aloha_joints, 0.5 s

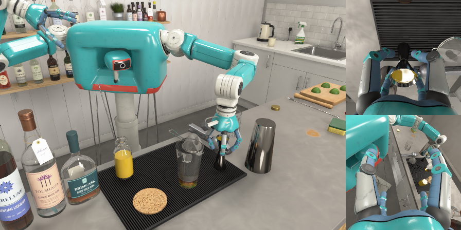R joints 70 40 -15 110 121 -87 99, 325 -66 432, -28 81 -52, 92 7 -38, 126, tips 0 -73 123, 72 0 123, 0 72 123, -72 0 123. L joints 38 75 -34 90 -99 92 -71, 447 497 93, 1 0 -100, 1 -100 0, 49, tips 0 31 123, 32 0 123, 0 -32 123, -31 0 123. Torso joints 623. Camera 1187 454 577, -88 -15 -45, -17 99 0
[0.664, 1.310, -0.592, 1.567, -1.722, 1.605, -1.238, 0.39, 0.000, 0.031, 0.123, 0.032, 0.000, 0.123, 0.000, -0.032, 0.123, -0.031, 0.000, 0.123, 1.222, 0.693, -0.265, 1.911, 2.120, -1.515, 1.729, 1.00, 0.000, -0.073, 0.123, 0.072, 0.000, 0.123, 0.000, 0.072, 0.123, -0.072, 0.000, 0.123, 0.623]

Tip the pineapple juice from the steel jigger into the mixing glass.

[0.656, 1.306, -0.596, 1.566, -1.729, 1.594, -1.238, 0.26, 0.000, 0.021, 0.123, 0.024, 0.000, 0.123, 0.000, -0.024, 0.123, -0.024, 0.000, 0.123, 1.222, 0.693, -0.265, 1.911, 2.120, -1.515, 1.729, 1.00, 0.000, -0.073, 0.123, 0.072, 0.000, 0.123, 0.000, 0.072, 0.123, -0.072, 0.000, 0.123, 0.623]
